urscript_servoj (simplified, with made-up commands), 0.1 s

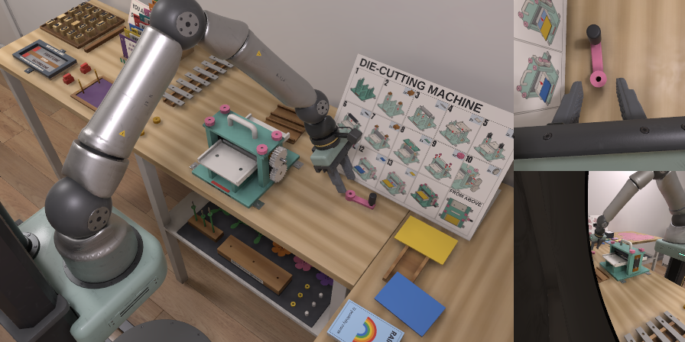R joints -3 49 -29 100 -9 25 76, 557 -270 54, 5 -45 -89, -99 -10 0, 40. Torso joints 530. Camera -168 -634 981, 50 45 -74, 63 -78 -5
servoj([-0.0511, 0.8502, -0.5101, 1.7432, -0.1513, 0.4384, 1.3305])
rq_move(163)
set_torso([0.530])

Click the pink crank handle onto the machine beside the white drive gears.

servoj([-0.0392, 0.8898, -0.5045, 1.7236, -0.1450, 0.4245, 1.3314])
